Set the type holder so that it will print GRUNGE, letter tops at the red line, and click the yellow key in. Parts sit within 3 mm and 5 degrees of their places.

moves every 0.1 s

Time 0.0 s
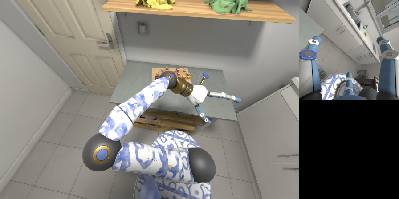C558 R574601308590536474487464408142t500418647i571541647m429541647e468580260

hold
hold
R501498502499499501500
R501496505497498503500
R502494507496496505500
R503491510495494506500e512476497
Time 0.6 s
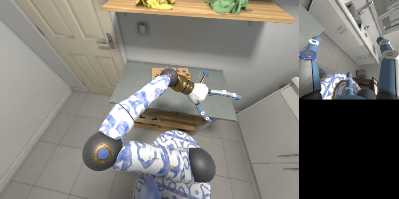C558 R574599310589538475492460409142t500418647i571541647m429541647e470576260

R505489512493493508500e517469497
R507487514492491510500e522466498
R511485515492490511500e527463497
R515482516491488511500e533460498
R519481517490487511500e539459498
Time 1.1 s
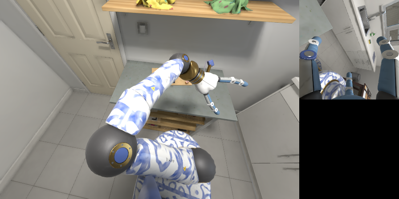C558 R579592318584552484516447417142t500418647i571541647m429541647e484557259

R523481518491486512500e546459497
R524482522499484516500e552460490
R523485529509482520500e559463483
R524490534513481522500e565468483
R529496537513482522500e570474491
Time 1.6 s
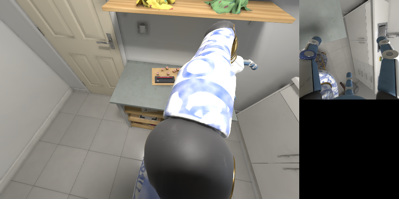C558 R591584333564576510557462427142t500418647i571541647m429541647e515536254

R534505539512485521500e572480501
R537516539511487519500e570488511
R538527539508489516500e566496520
R538537539505490513500e561503529
R536545538503492510500e554509535
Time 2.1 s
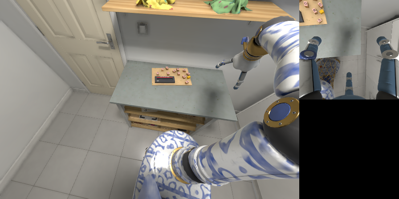C558 R610596355530589534580496440142t500418647i571541647m429541647e553531262

R532552535501493508500e545515539
R528555530500494505500e536518540
R524556526498495502500e528520540
R520553521497495500500e521521538
R516548517497496499500e514521534
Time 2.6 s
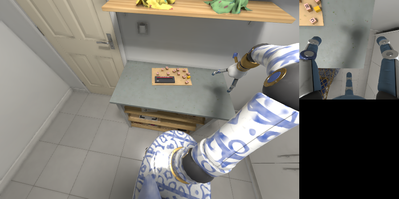C558 R625626371517593533586501450142t500418647i571541647m429541647e573541285

R512542513497496498500e509519529
R509534510497496497500e506516524
R507525507498497497500e503512518
R505517504498499498500e501508513
R502509502e500504507
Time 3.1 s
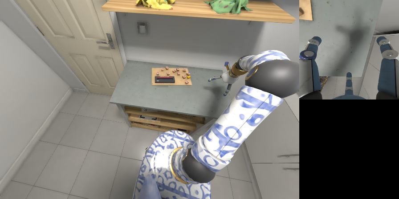C558 R630643376519594528589495455142t500418647i571541647m429541647e576550297

R500503501500500499500
R499499500
hold
hold
B501501501
